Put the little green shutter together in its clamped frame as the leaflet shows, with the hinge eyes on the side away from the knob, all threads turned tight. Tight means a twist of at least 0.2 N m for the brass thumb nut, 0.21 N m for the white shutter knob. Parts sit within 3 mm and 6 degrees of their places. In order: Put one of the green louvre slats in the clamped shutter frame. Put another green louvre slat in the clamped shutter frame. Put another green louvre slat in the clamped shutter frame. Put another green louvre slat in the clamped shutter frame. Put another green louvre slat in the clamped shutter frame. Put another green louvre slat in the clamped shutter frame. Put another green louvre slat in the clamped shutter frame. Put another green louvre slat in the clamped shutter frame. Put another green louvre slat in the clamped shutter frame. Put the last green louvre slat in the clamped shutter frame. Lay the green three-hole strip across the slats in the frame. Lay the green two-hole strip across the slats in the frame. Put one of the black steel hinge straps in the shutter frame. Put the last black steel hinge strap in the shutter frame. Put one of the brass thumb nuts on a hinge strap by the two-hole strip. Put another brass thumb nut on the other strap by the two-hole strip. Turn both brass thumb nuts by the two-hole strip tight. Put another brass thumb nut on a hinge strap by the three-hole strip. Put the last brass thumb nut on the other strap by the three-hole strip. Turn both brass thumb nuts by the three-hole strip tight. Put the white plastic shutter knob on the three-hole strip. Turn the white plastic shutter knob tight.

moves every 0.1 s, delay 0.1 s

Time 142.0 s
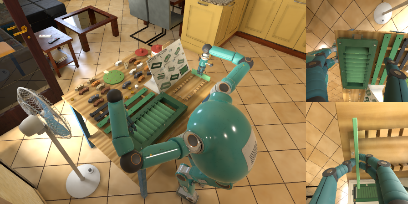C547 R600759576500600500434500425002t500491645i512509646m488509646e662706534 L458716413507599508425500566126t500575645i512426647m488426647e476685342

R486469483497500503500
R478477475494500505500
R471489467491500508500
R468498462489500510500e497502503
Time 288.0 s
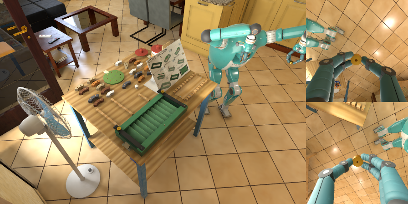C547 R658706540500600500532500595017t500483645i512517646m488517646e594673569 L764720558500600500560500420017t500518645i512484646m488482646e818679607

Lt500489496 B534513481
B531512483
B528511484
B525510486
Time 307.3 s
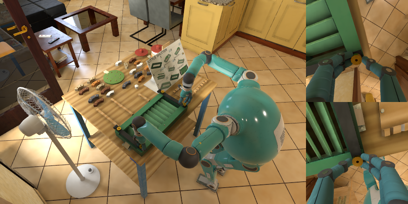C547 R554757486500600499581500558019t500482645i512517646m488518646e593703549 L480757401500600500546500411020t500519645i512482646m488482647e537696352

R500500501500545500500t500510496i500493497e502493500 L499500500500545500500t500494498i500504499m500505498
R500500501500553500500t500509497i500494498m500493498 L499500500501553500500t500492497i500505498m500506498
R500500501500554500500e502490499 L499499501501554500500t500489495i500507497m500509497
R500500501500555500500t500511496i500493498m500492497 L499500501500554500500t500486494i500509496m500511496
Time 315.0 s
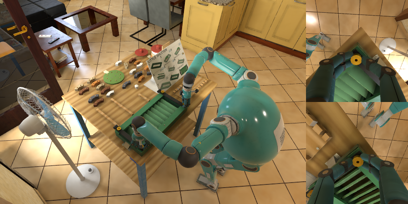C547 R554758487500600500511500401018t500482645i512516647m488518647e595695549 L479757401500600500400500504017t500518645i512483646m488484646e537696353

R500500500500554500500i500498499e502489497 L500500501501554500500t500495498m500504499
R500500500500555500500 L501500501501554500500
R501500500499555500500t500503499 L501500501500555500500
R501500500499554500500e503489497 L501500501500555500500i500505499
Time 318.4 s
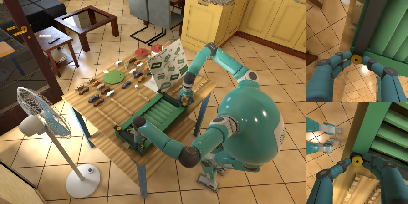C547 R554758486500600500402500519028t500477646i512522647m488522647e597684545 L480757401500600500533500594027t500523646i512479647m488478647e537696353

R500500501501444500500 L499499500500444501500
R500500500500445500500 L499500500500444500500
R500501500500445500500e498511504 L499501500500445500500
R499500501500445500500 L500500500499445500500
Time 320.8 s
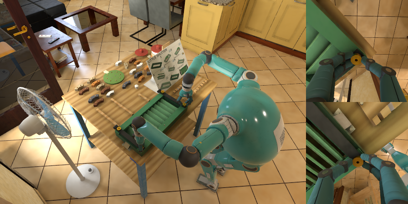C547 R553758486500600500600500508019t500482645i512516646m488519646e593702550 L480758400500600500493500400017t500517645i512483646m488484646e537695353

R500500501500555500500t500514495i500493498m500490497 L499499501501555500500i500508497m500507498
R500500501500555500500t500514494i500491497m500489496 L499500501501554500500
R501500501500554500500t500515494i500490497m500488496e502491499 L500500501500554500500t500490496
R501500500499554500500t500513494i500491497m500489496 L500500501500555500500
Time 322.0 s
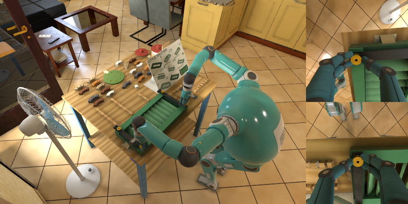C547 R554758487500600500428500430016t500483645i512516646m488517646e596691548 L479758401500600500442500581017t500517645i512483646m488484646e537696353

R500500500499555500500 L501500500501554500500
R499500500500554500500e502488495 L501500500501554500500
R499500500500554500500 L501500500500555500500
R499500500500555500500e503486494 L501500500500555500500
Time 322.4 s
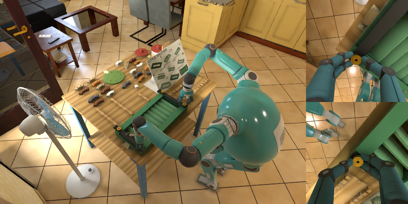C547 R554758486500600500400500504017t500483645i512516646m488517646e596686546 L480758401499600500519500598017t500517645i512483646m488484646e537695353

R499500500500555500500 L500500499500554499500
R499501500500555500500 L500500499500554499500
R499501501500555500500e503487493 L500500499500555500500
R499500501500554500500 L500500499501555500500
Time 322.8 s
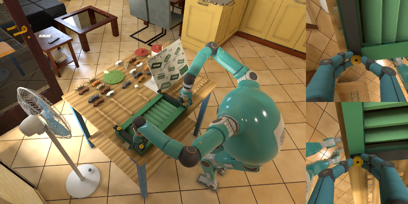C547 R554758486500600500435500576017t500483645i512516646m488517646e597681543 L480758401500600500585500553017t500517645i512483646m488484646e537695353

R499500501500554500500e504485491 L500500499501554500500
R499501501500555500500t500512496i500493498 L500500499500554500500
R500501501500551500500 L499500499500551500500
R500500501500532500500 L499500500500532500500
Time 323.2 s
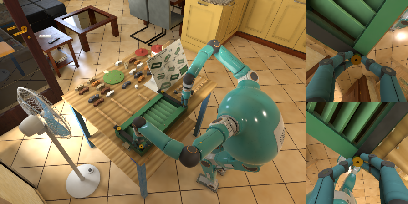C547 R554758486500600500511500599016t500483645i512515646m488517646e599675539 L480758401500600501597500474017t500517645i512483646m488484646e538695353

L500500500500512500500
R500501501500502500500
Rt500510496i500495498m500493498
Rm500494498 Li500509497m500507497
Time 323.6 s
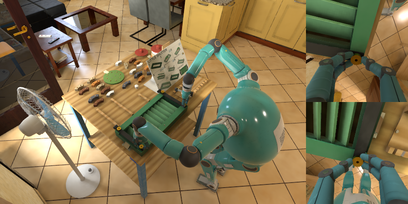C547 R554758486500600500539500592016t500483645i512515646m488517646e599673538 L480758401500600501585500448017t500517645i512483646m488484646e538695353

Rt500507497i500497499m500495499 Lt500492497i500507498m500506498
Rt500502500i500499500m500498500 Lt500497499i500502499m500502499
R500500501500495500500t500499500i500501500m500501500 L500500500500495500500t500501500i500499500m500499500
R501500500500476500500t500498500i500502500m500502500 L500499501500477500500t500502500i500498500m500498500
R501500500501456500500t500497500i500504500m500504500 L500499501500458500500t500503500i500497500m500497500
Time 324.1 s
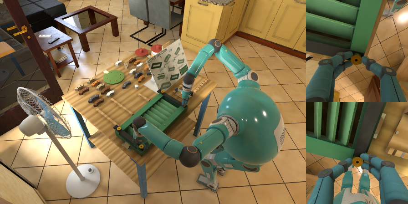C547 R554758486500600500532500595020t500480646i512516646m488518646e600673539 L480758401500600501589500454020t500519645i512482646m488483646e538695353

R501499500501447500500e496512507 L500499501500450500500
R501499500500446500500m500501500 L500500501499448500500t500502500i500498500m500498500
R500499500500446500500t500499500 L500500501499447500500t500501500
R500500501500446500500i500502500m500501500e498512507 L499500501500447500500t500501500i500499500m500498500
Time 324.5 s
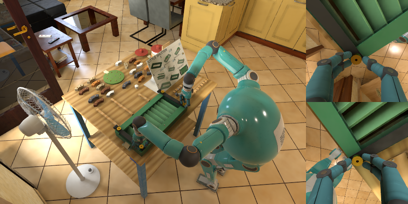C547 R554758486500600500457500590025t500478646i512520646m488520646e598678542 L480758401500600500596500527025t500522645i512479646m488480646e538695353

R500500501500446500500 L499500500500448501500t500501500i500499500
R501500500500446500500t500499500i500502501 L500500500500448500500i500499500
R501500500501446500500e497511504 L500500500500447500500
R500500501501446500500 L499500501499447500500
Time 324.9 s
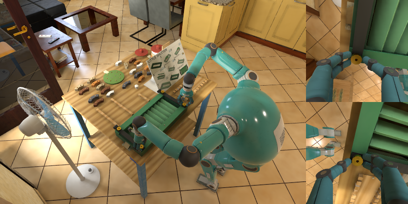C547 R554758486500600500405500531027t500477646i512522646m488521646e597684546 L480757401500600500549500587027t500523645i512478646m488478646e537695353

R500500500500446500500 L499500500499448500500
R500501501500446500500e498509503 L499500500500448501500
R499500501500446500500 L499500500500447501500
R500500500500446500500 L500500500500447500500
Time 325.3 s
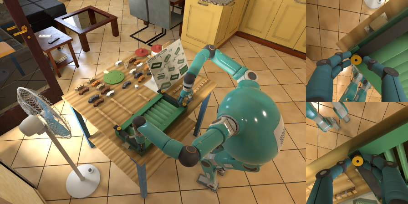C547 R554758487500600500412500452028t500477646i512522647m488521646e596689547 L479757401499600500473500596028t500523645i512478646m488478646e537695353

R500500500500446500500 L500500500500448500500
R499500501501446500500m500501501e498509502 L499500500499448500500
R499500500501446500500 L499500499499448500500
R499500500500446500500m500501500e498508501 L500500499500447500500
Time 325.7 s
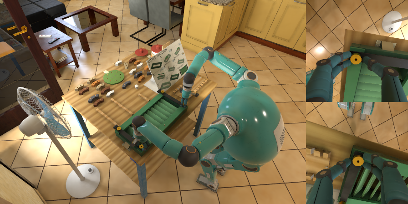C547 R554758487500600500474500403028t500477646i512522647m488522647e595694549 L479757401500600499413500549028t500523645i512478646m488478646e537696353

R499500500500446500500 L500500499500447500500
R499500500500446500500 L500500499499448500500
R499500499500446500500e498507500 L500500499499448500500
R499500499500446501500 L500500499500447500500
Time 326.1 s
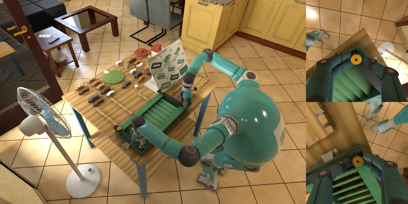C547 R554758487500600499552499415029t500477646i512522647m488522646e594698549 L479757401500600499404500473028t500523645i512478646m488478646e537696353

R500500499500446501500 L501500499500447501500
R500501500501446500500e498507500 L501500500499448501500
R500501500501446500500 L501500500500448500500
R500500499500446500500t500505500i500495500m500496500e498505500 L500501500500448500500t500496500i500504500m500503500
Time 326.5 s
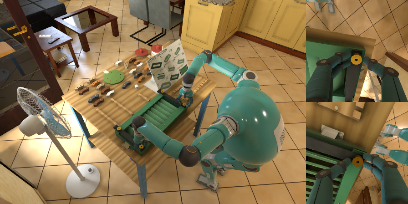C547 R553758487500600500598500479029t500477646i512522647m488523646e593701550 L480757401500600499452500412028t500523645i512478646m488478646e537695353

R501501499500446500500t500506500 L500501500500447500500i500505500m500504500
R500500499500451501500i500495500m500495500 L501500500500452500500t500496500
R500500500500472500500t500503499i500498499m500499500 L501500500500473500500t500499500i500501500m500499500
R500500500500499500500t500507497i500495498m500496499 L500500500500499500500t500493498i500505498m500504499
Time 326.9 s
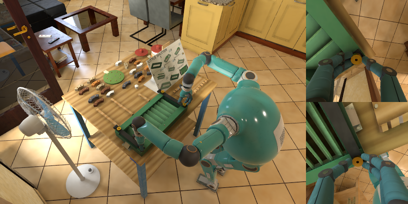C547 R553758486500600499587500550020t500481646i512518647m488519647e593704550 L480758400500600500521500402021t500519645i512482647m488482646e538695353

R500501500500525500500t500510496i500494498m500494498e501494500 L499500500500526500500t500486494i500510496m500509497
R500500500500542500500t500506498i500497499m500496499 L499500500500545500500t500491496i500507497m500506498
R500500501500549500500t500507497i500497499m500495498 L499500501501553500500t500492497
R500500501500551500500i500496499e502493500 L499500501501554500500t500491496i500508497m500506498e500500500
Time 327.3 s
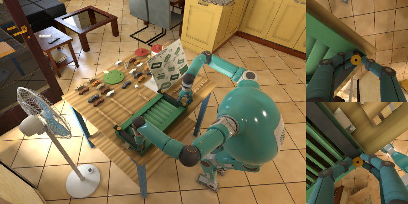C547 R553758486500600500599500511018t500482645i512516646m488519646e593703549 L480758400500600500477500403017t500517644i512483646m488483645e537695353

R501500501500551500500 L499500501500554500500t500488495i500509497m500508497
R501500501499551500500t500508497i500495498m500494498 L500500501500555500500t500485494i500511496m500509497
R500500500499551500500t500511496i500493498m500492497e502490499 L500499501500555500500t500483493i500513495m500511496
R500499500500551500500t500513495i500492497m500490497 L500499501500554500500t500481492i500515495m500513496
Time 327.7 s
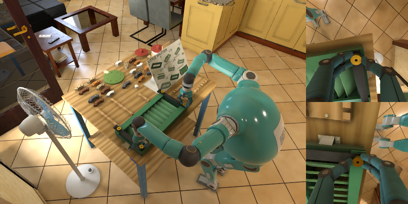C547 R554758487500600499579500439017t500483645i512516646m488518646e594701550 L479758400500600500413500450016t500517644i512484645m488484645e537695353

R500499500500551500500t500512495m500491497 L500500501500554499500t500482492i500514495
R500500500499551500500t500512495i500491497m500490497 L500500501500554499500i500515495m500513495
R500500500499551500500e502492499 L501500501501555500500t500483493i500513496m500512496
R500500500500551500500 L501500501501555500500t500484494m500511496
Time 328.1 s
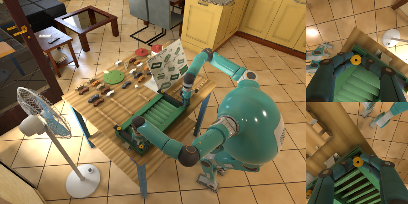C547 R554758487500600500515500401017t500483645i512516646m488518646e594697549 L479758401500600499404500529015t500516644i512484646m488484645e537696353

R500499500500551500500 L501500501500554500500t500485494i500512496m500510496
R500500500500551500500e502490498 L500500501500554500500t500486494i500510496m500509497
R500500500500551500500 L501500500500554500500t500488495i500509496m500508497
R500500500500551500500t500511496i500492497m500492497e502489497 L501500500501554500500t500489496i500508497m500507498
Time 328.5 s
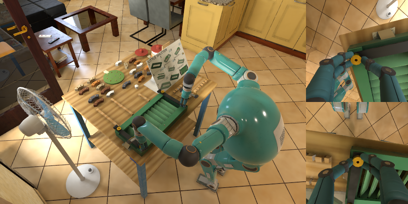C547 R554758487500600500443500418016t500483645i512516646m488518646e595693549 L479758401500600500455500589016t500517645i512484646m488484646e537695353

R500500500499551500500 L501500500500555499500t500492497i500507498m500505498
R500500500500551500500i500493497 L501500500500553499500t500488495i500509497m500508497
R499500500500551500500t500510496e502489496 L500500500500545500500t500484493i500512495m500511496
R499500500500550500500t500513495i500491497m500490497 L500500500501537500500t500483493i500513495m500512496
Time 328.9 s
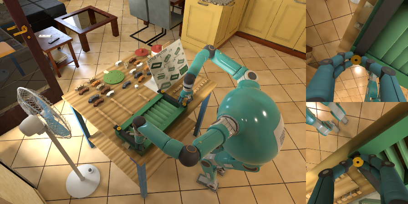C547 R554758486500600500402500481016t500483645i512515645m488517646e596689547 L480758401500600500532500595016t500517645i512484646m488484646e537695353

R499500501500543500500t500522490i500485494m500484494 L500500500501534500500i500514495m500513495
R500500501500536500500t500524488i500483493m500482493e503491498 L500500500500531500500
R500500501500533500500t500525487i500481492m500481492 L500500500500519500500t500481492i500515495m500514495
R499500501500531500500 Lt500479490i500517494m500516494
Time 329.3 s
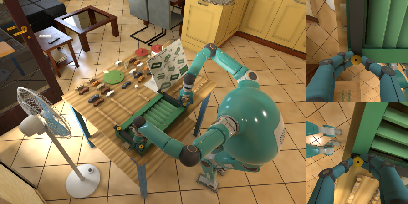C547 R554758486500600500409500541015t500484645i512515645m488517646e596685546 L480758401500600500571500570015t500517645i512484646m488484646e538694353

R499500501500520500500 Lt500476488i500519492m500518492
Lt500475487
Lm500518492
Li500519492
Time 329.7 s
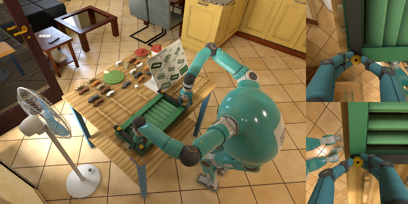C547 R554758486500600500421500561015t500484645i512514645m488517646e597684545 L480758401500600501573500569015t500516645i512485646m488484645e538694353

R500500502500502500500 L500500500500503500500
R500500502500510500500 L500500500500512500500
R500500502500520500500 L500500500500522500500
R500500501500524500500 L500500500500528500500
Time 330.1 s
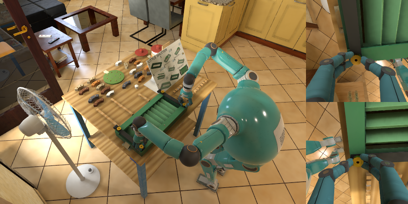C547 R554758486500600500427500569015t500484645i512514645m488516645e597683545 L480758401500600501580500560015t500516644i512485646m488484645e538694353

R500500501500525500500 L500500500500529500500
R500500502500526499500 L500500500500529500500
R500500502500524499500e502492496 L500500500500527499500
R500500502500515500500 L499500500500517499500
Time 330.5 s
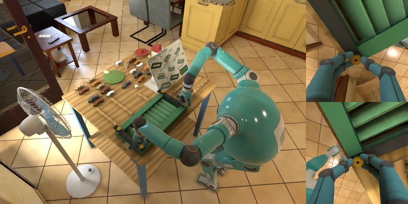C547 R554758486500600500457500591014t500484645i512514645m488517646e597682544 L480758401500600500598500521015t500516644i512484646m488485645e538694353

R501500502501506500500
hold
hold
R500500500500500500500 L500500500
hold
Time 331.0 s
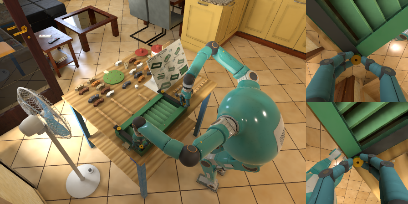C547 R554758486500600500466500594014t500484645i512514645m488517646e597680543 L480758401500600500599500512015t500516645i512484646m488485645e538694353

hold
hold
R500500500500500500500 L500500500500500500500
hold
hold
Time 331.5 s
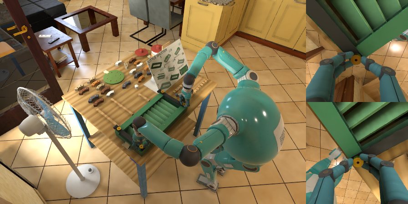C547 R554758486500600500465500594014t500484645i512514645m488517646e597680543 L480758401500600500599500513015t500516645i512484646m488485645e538694353

hold
Rt500523489i500484493 Lt500477488i500519492m500517493
R500500501t500512496i500492498m500491497 Lt500488495i500509497m500508497
R501500502t500499500i500500501m500500501 Lt500501500i500500501m500500501
Rt500499500i500502500m500502500 Lt500502500i500499500m500498500
R501500502500501499500t500498500i500503500m500503500 L500500501500501500500t500502500i500498500m500497500
Rt500497499i500504499m500504499 L500500501t500503499i500497499m500496499
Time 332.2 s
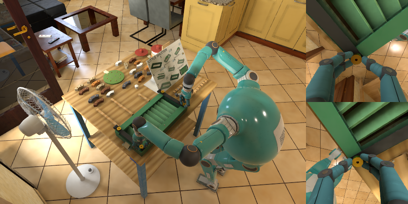C547 R554758486500600500465500594019t500481645i512516646m488518646e598680543 L480758401500600500599500513019t500519645i512483647m488483646e538694353

Rt500493500i500509500m500507500 Lt500507500i500491500m500492500
R500495500t500492499i500510500 L500495500t500508501m500490501
R500489499t500494501 L500489500m500493501
R500481499i500503501m500502501 L500481500m500497501
